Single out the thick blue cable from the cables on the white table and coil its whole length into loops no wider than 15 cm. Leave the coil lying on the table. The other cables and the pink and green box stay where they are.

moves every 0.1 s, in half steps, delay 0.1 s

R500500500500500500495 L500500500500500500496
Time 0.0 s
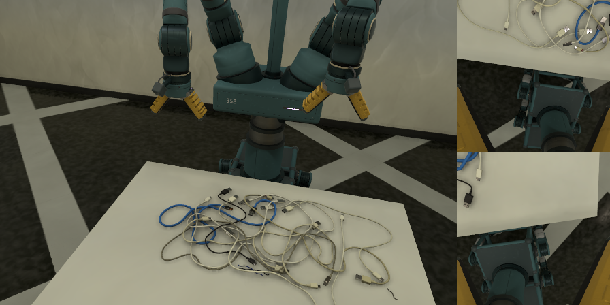C532 R472600453500600500403500523087e472489511 L566583427500600500403500523087e601487487

R500508490500492500500 L488510500498502500500
R498520475500478500488 L467524501498506502489
R497534459500464500500 L447540499495510503500
R497542447500454500480 L433550499493512503482
R495544442500448500500 L427556502493514503500
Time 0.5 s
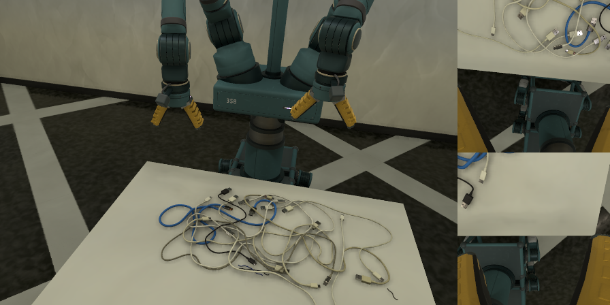C532 R471605447500600500400500503072e471493505 L558590427499600497404499528087e597488484

R496546440500446500492 L422558503493514503475
R496546440500448500500 L423558502493514505500
R496546440498448500491 L423556502491514505491
R496548440498446500500 L423558502491514505500
R495546442498448500491 L423558502493514505492
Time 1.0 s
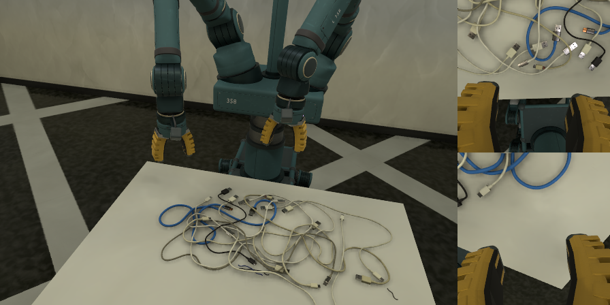C532 R470618430500600500411500454054e467508491 L537605428495599491409499541056e583495474

R498546441498448500500 L423558502493514505500
R498548441500446500491 L423558502491514503491
R496548440500446500500 L423558502491514503500
R496546440498446500493 L423558502493514505492
R497542445498452502500 L425556500493514505500
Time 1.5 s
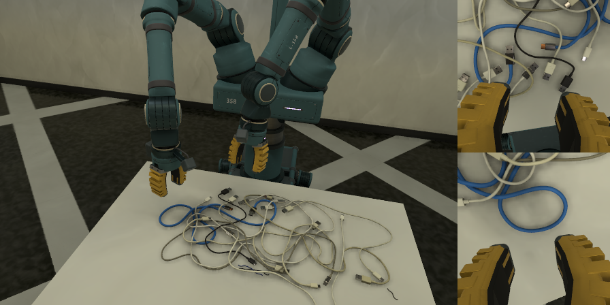C532 R469631414501600501445501417035e463526480 L515622428490598486415499552038e563506468

R498536453500458502495 L427554502491514505493
R498530461500466500500 L431550503493512503500
R497524471498474500500 L439544502493510503496
R499516482498482500500 L451538500495510503500
L464530500495508503500
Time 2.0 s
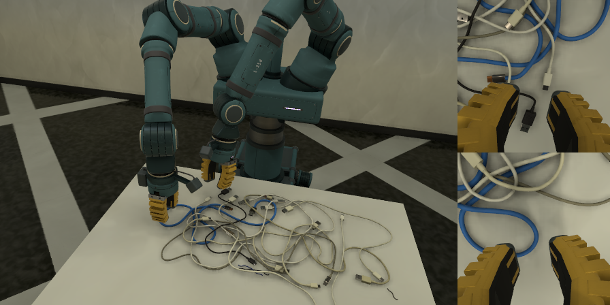C532 R468639403500600500476500403030e464543474 L497636429485597481422500562028e546519467

R500500498 L478516500
L489506502
R500500500
L502500500500502500500
hold
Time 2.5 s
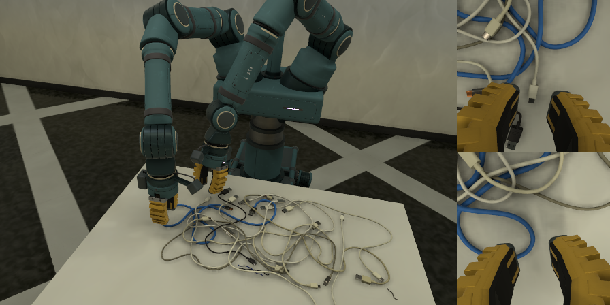C532 R468640402500600500477500403030e464545473 L492639429483597480423500564028e541523467

R500500500500500500497 L500500500500500500496
R500510500 L500510498
R500528500500500500496 L500524498
R498538500 L500532498
R498536498 L500532498
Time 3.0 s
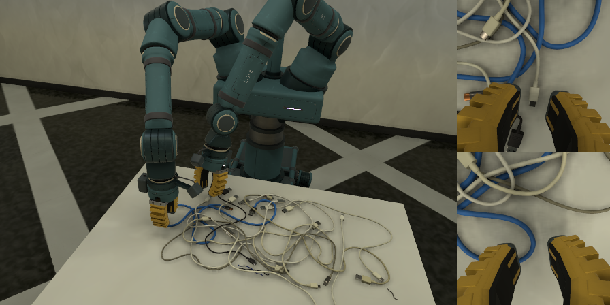C532 R468644403500600500477500403028e464546473 L493642429483597480424500564026e541525466

R500522498 L500520498
R502508500 L502508500
hold
R500500500
hold
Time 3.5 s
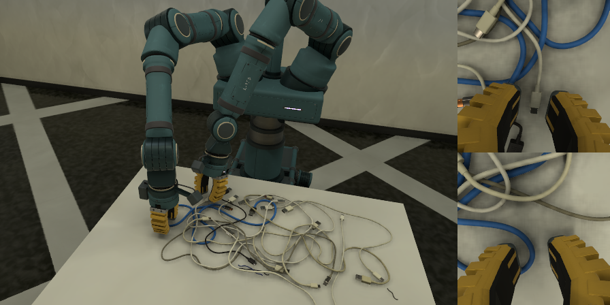C532 R468647402500600500477500403028e464550472 L493646429483597480424500565026e539528466

hold
R500504500
R500508500
R500510500
R500512500
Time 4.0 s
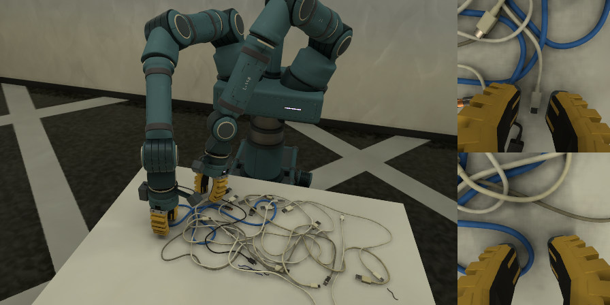C532 R468649402500600500477500403028e465551472 L493646429483597480424500564026e539528466

R500512500
R500512500
R500500500
hold
hold
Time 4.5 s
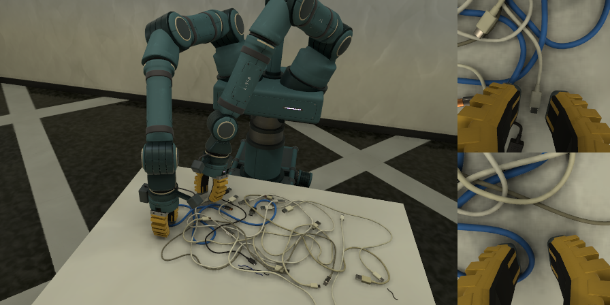C532 R468650402500600500477500403028e465552471 L493646429483597480424500564026e539528466

hold
hold
hold
R500504500 L500508500
R500508500500500500490 L500514500
R500510500500500500490 L500516500
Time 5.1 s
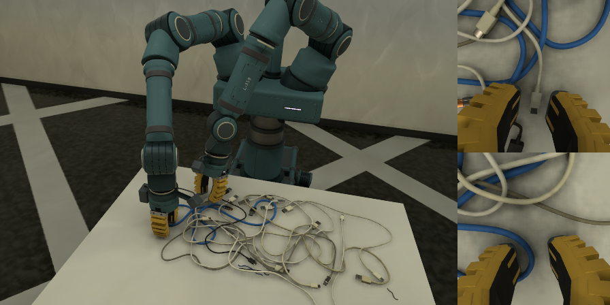C532 R468650402500600500477500403028e465552471 L493646429483597480424500565026e539529466

R500512500500500500490 L500514498500500500481
L500510500
L500510500
R500514498500500500490
R500514498500500500490
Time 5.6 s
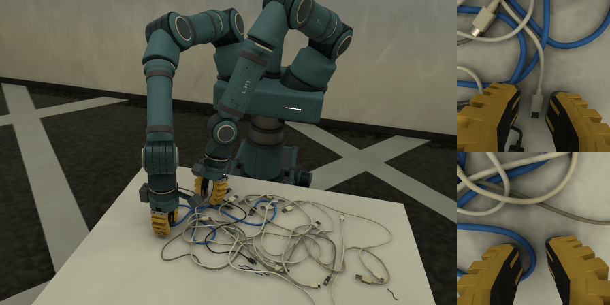C532 R468650403500600500477500403023e465553471 L493649428483596479423500564026e537531466

R500514498500500500490
L498508502
R499514496498500500485
hold
hold
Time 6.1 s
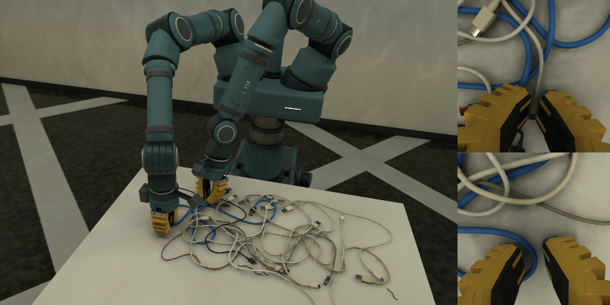C532 R468650403500600501477501403017e465553471 L493649428483596479423501564007e537531466

hold
hold
hold
R499510496
hold
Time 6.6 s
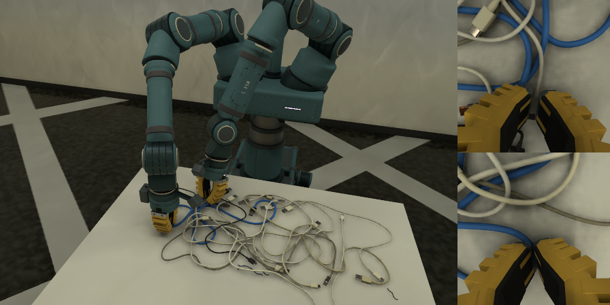C532 R468650403500600501477501403000e465553471 L493649428483596479423501564007e537531466

hold
R483504503498504500500 L498490502
R467498515498508500500 L498474502
R448496530500518502500 L498468500
R439494539500526500500 L500470500
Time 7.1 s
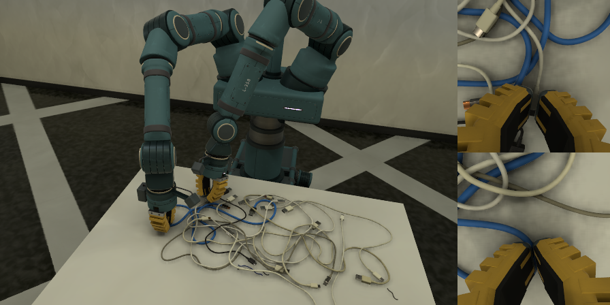C532 R464650405500600500473500404000e461550473 L493645429483597480424500564006e539527466

R437494538500528500500 L500484500
R437498540500528500500
R439500541500528500500
R434500542500528500500
R437500540500528500500
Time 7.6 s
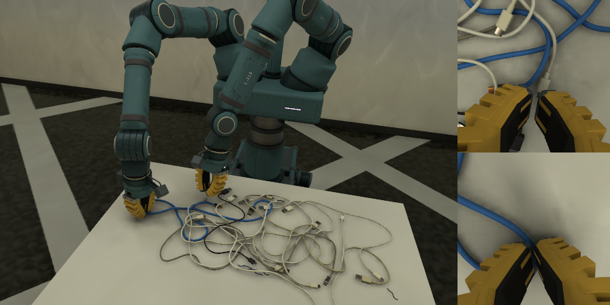C532 R447649416500600500449500414000e452544480 L493642429483597480424500564006e540526466

R438502543502528500500 L500500500
R444500544500528500500
R461500542500528500500
R480500547500534500500
R504500547500536500500
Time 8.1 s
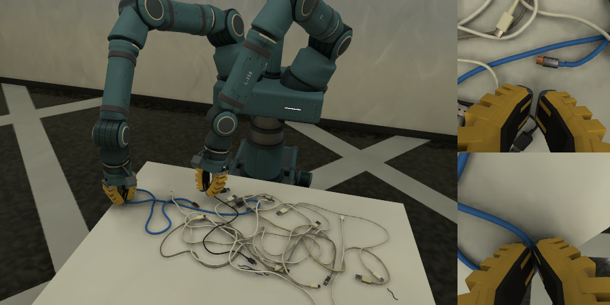C532 R433649427500600500429500429000e446540485 L493642429483597480424500564006e540526466

R514500549500536500500
R518500550502536500500
R520500550502536500500
R522500550500538500500
R520500550500536500500
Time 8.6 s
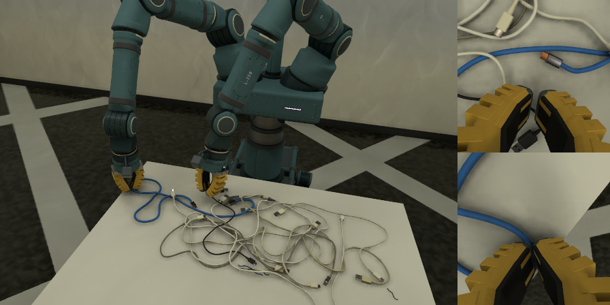C532 R437649440500600500409500458000e448531487 L493642429483597480424500565006e540526466

R520500550500536500500
R519500544500532500500
R516500539500528500500
R511500530502522498500
R509500522502516498500
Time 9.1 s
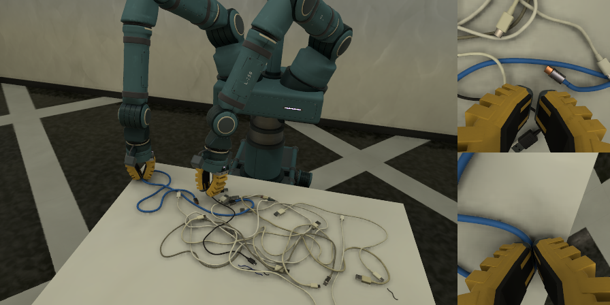C532 R442649453499600499401499489000e452524488 L493642429483597480424500564006e540526466

R504500511500508500500
R501500504500502500500
hold
R500500500
hold
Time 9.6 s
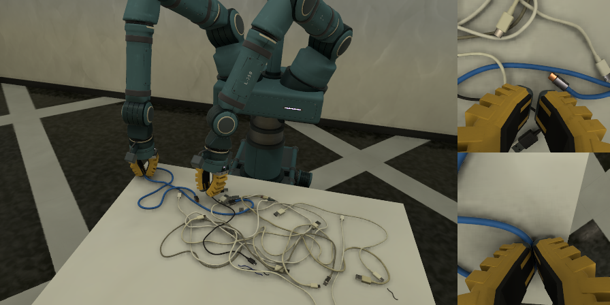C532 R443649456500600500400500496000e453523488 L493642429483597480424500564006e540526466

hold
hold
hold
hold
hold
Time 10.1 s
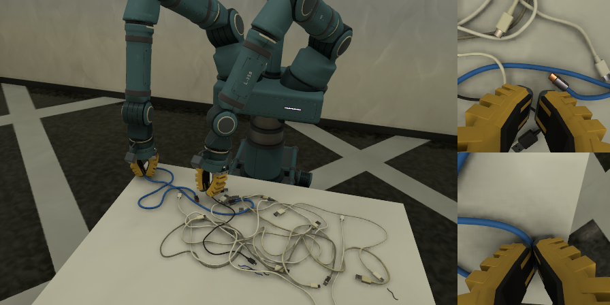C532 R443649456500600500400500496000e453523488 L493642429483597480424500564006e540526466

L488500502504490499505
L471502501509478495504
L459502501513470494500
L453502502515464492508
L449502502517462493500
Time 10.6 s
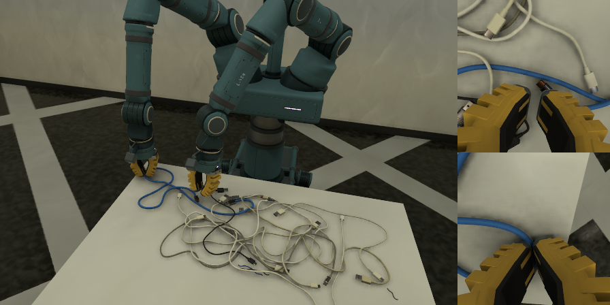C532 R443649456500600500400500496000e453523488 L486643429490598485413498550012e536531467

L449504504517462493504
L457504503515466494500
L463502502513472496500
L471500501509478495500
L478502500507482497500
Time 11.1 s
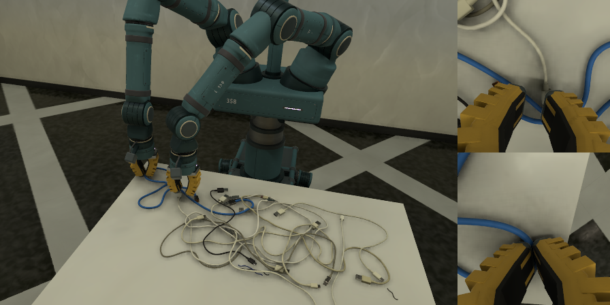C532 R443649456500600500400500496000e453523488 L474643430498600498402499520018e529542468

L486502500504490499500
L496500499
hold
hold
L500510500500494500500
